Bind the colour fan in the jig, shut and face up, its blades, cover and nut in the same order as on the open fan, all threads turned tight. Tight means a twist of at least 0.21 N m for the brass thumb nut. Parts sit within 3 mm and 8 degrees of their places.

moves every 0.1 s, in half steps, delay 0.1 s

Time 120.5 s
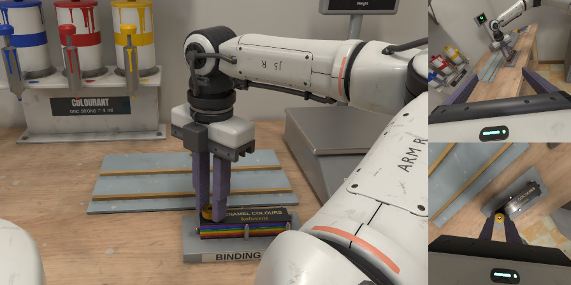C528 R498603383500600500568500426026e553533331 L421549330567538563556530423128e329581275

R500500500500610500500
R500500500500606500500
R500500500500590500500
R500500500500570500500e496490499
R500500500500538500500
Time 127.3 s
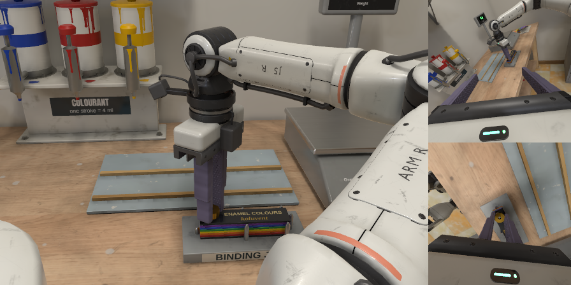C528 R498603383500600500558500581026e554536332 L421549330567538564556530423128e329581275

R500500500500608500500
R500500500500608500500e498490498
R500500500500610500500
R500500500500610500500
R500500500500608500500
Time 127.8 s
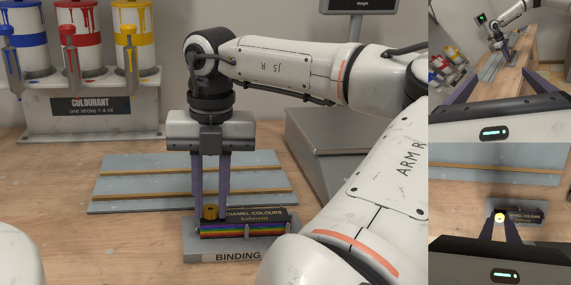C528 R498603383500600500600500490026e553534332 L421549330567538564556530423128e329581275

R500500500500608500500e498488498
R500500500500608500500
R500500500500608500500
R500500500500610500500
R500500500500610500500
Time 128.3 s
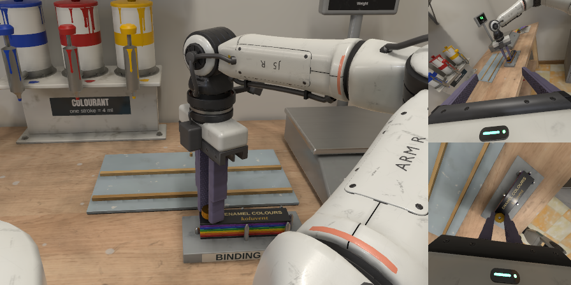C528 R498603383500600500542500409026e553532332 L421549330567538564556530423128e329581275

R500500500500598500500e498490498
R500500500500580500500
R500500500500554500500
R500500500500524500500
hold
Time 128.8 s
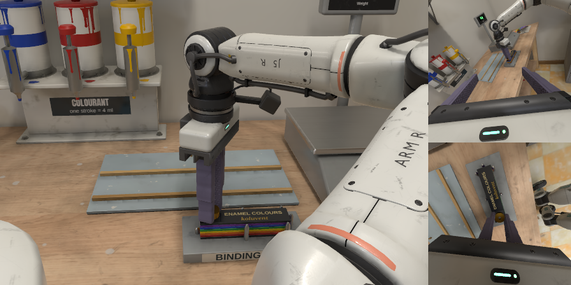C528 R498603383500600500462500408026e553531331 L421549330567538564556530423128e329581275

hold
R500500500500500500510
R500500500500500500509
hold
hold
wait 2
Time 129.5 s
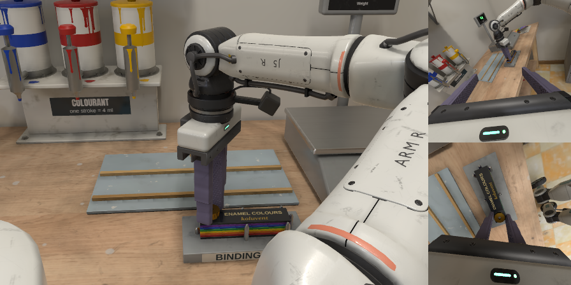C528 R498603383500600500459500409035e553531331 L421549330567538564556530423128e329581275

R500500500500496500500
R500500500500472500500
R500500500500444500500
R500500500500418500500
R500500498500400500500e500502500
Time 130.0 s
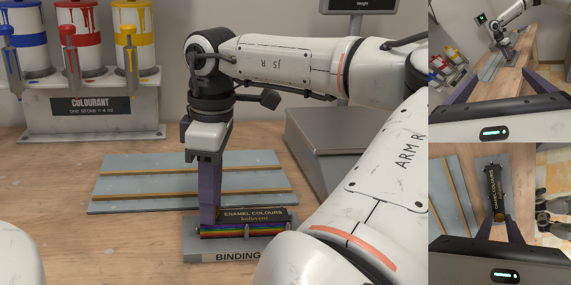C528 R498603383500600500489500401035e553531331 L421549330567538564556530423128e329581275

R500500498500394500500
R500500500500392500500
R502500500500392500500
R500500502502392500500e502502500
R500500500500390500500
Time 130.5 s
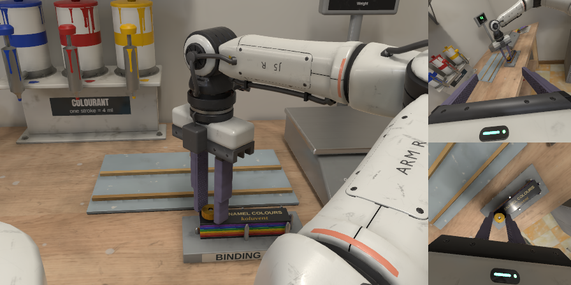C528 R499603383500600500579500439035e553533332 L421549330567538564556530423128e329581276

R498500500500390500500
R500500500500392500500
R500500500500392500500
R500500500500392500500e500502500
R500500500500392500500
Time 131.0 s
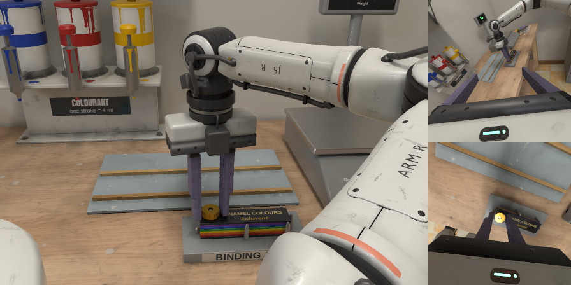C528 R498603383500600500592500538035e554535332 L421549330567538564556530423128e329581275

R500500500500392500500
R500500500500392500500
R500500500500390500500e500500500
R500500500500390500500
R500500500500392500500
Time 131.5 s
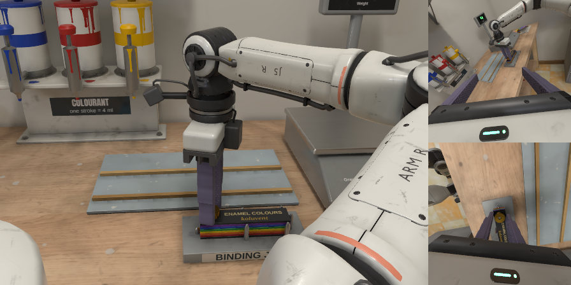C528 R498603383500600501513499599035e554536332 L421549330567538564556530423128e329581275

R500500500498392500500
R500500500498392500500e500500500
R500500500500392500500
R500500500500392500500
R500502500500392500500
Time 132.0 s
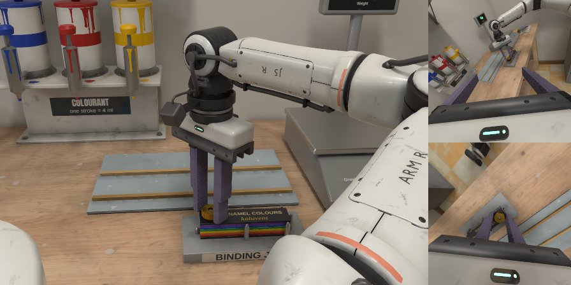C528 R498603383500600500421500561035e554537332 L421549330567538564556530423128e329581275

R500500500500392500500e500502500
R500500500500394500500
R500498500500410500500
R500500500500430500500
R500500500500460500500
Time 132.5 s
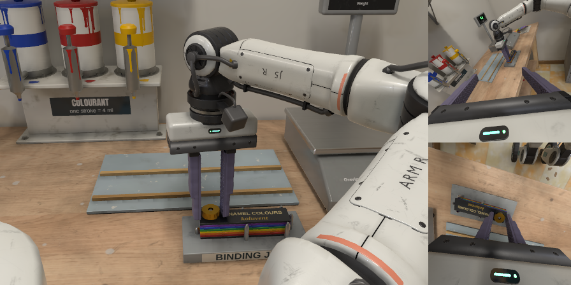C528 R498603383500600500404500472035e554539332 L421549330567538564556530423128e329581275

hold
hold
R500500500500502500486
hold
R500500500500500500500
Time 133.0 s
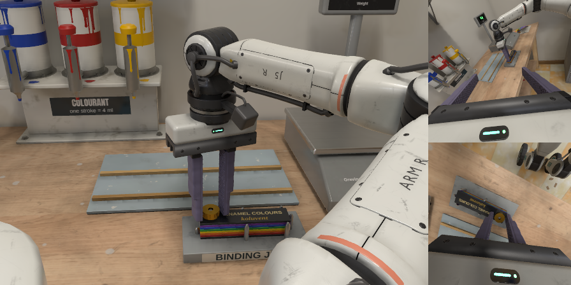C528 R498603383500600500408500462035e554539333 L421549330567538564556530423128e329581275

hold
R500500500500504500500
R500500500500526500493
R500500500500552500504e498490500
R500500500500576500500
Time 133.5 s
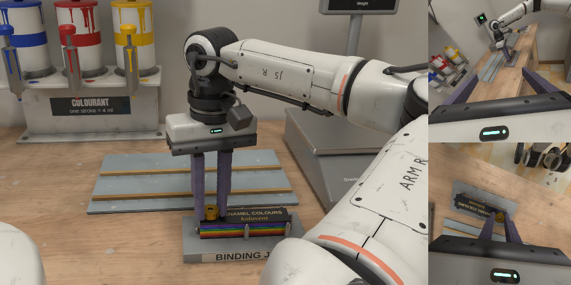C528 R498603383500600500403500475026e554539333 L421549330567538564556530423128e329581275

R500500500500594500500
R500500500500600500500
R500500500500600500500
R500500500500602500500e498492500
R500500500500602500500
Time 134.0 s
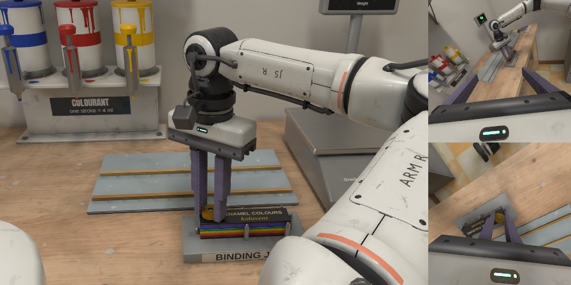C528 R498603383500600500421500561026e554538332 L421549330567538564556530423128e329581275

R500500500500602500500
R500500500500602500500
R500500500500600500500e498492500
R500500500500600500500
R500500500500602500500
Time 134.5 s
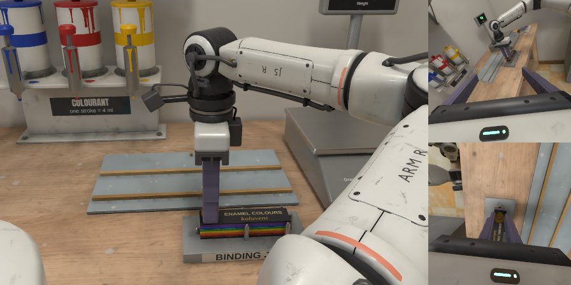C528 R498603383500600500506500600026e554536332 L421549330567538564556530423128e329581275

R500500500500602500500
R500500498500602500500e498494500
R500500498500602500500
R500500500500602500500
R500500500500602500500e498492500
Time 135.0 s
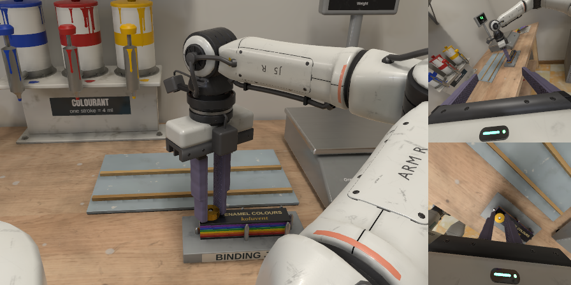C528 R498603383500600500586500551026e554535332 L421549330567538564556530423128e329581275

R500500500500600500500
R500500500500600500500
R500500500500602500500e498490498
R500500500500602500500
R500500500500602500500
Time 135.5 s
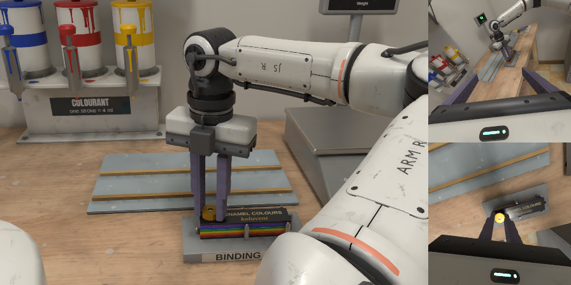C528 R498603383500600500590500457026e553533332 L421549330567538564556530423128e329581275

R500500500500600500500
R500500498500586500500
R500500498500566500500
R502500500500540500490e498492500
R502500500498516500490
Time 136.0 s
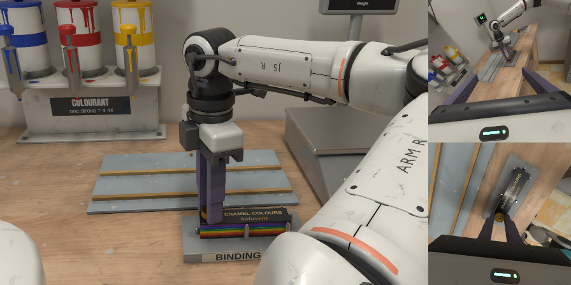C528 R498603383500600500537501407028e553533331 L421549330567538564556530423128e329581275

R500500498498504500490
hold
hold
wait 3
R500500498500548500500
R500500498500586500500
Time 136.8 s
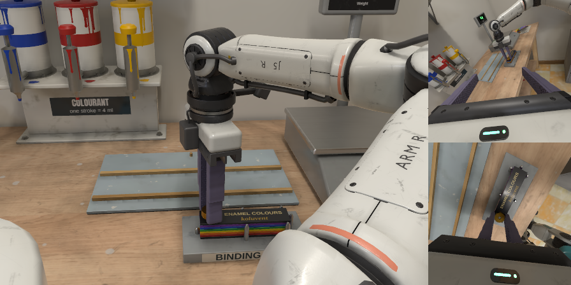C528 R498603383500600500529500404028e553532331 L421549330567538564556530423128e329581275

R502500500500562500500
R502500500498522500500
R500500500
hold
R500500500500502500500
R500500500500512500504
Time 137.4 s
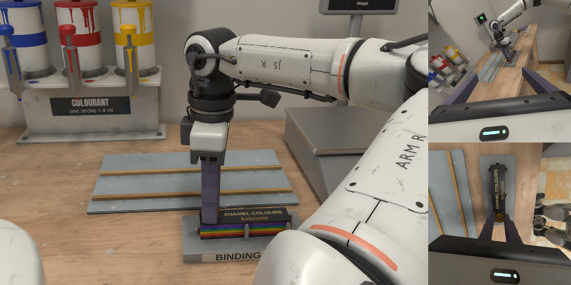C528 R498603383500600499492499400026e553532331 L421549330567538564556530423128e329581275

R500500500500520500500
R500500498500516500500
hold
hold
hold
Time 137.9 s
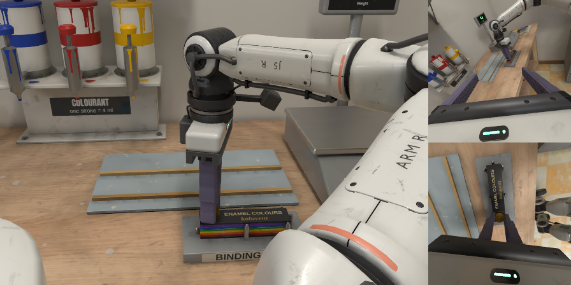C528 R498603383500600500483500402026e553532331 L421549330567538564556530423128e329581275

hold
R500500498498504500519
hold
hold
R500500498500502500500
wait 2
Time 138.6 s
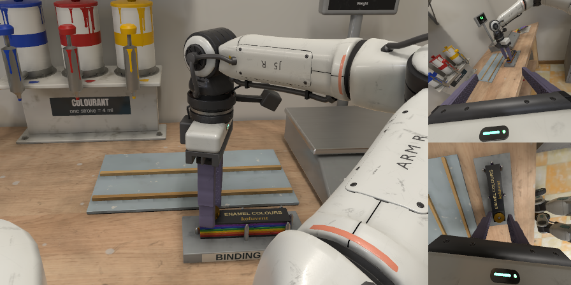C528 R498603383500600500482500402045e553532331 L421549330567538564556530423128e329581275

R500492502
R500478500
R500458498e495480495
R501438496
R502428482
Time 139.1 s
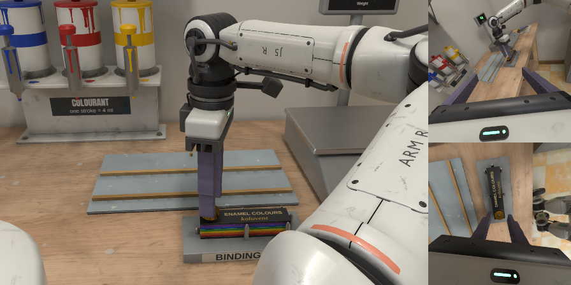C528 R498596383500600500481500402045e553530331 L421549330567538564556530423128e329581275

R502428460
R503436444
R505446438
R503460445
R502472462
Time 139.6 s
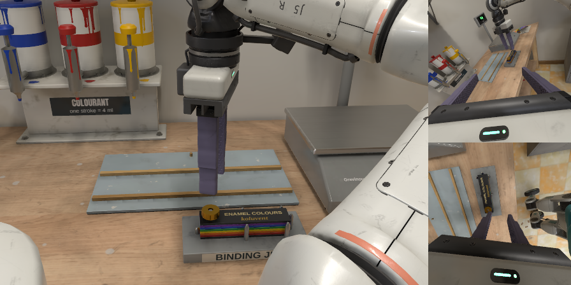C528 R499579370500600501481501402045e557526325 L421549330567538563556530423128e329581275

R501484476
hold
hold
hold
hold
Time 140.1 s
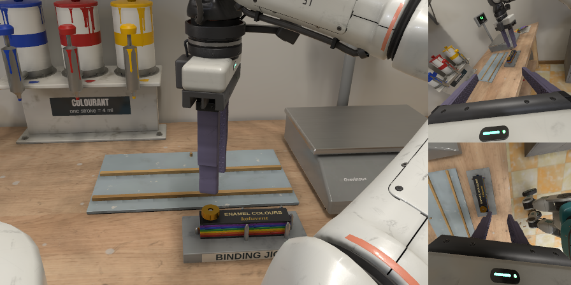C528 R499576365500600500481500402045e559525322 L421549330567538563556530423128e329581275

hold
hold
hold
hold
hold
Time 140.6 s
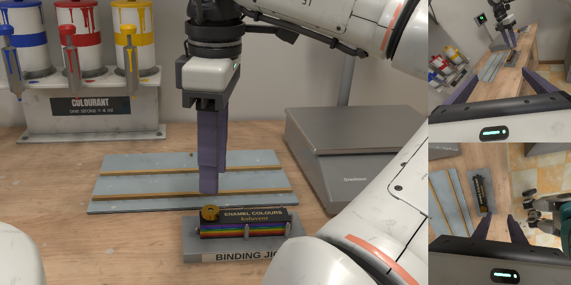C528 R499576365500600500481500402045e559525323 L421549330567538564556530423128e329581275

hold
hold
hold
hold
hold
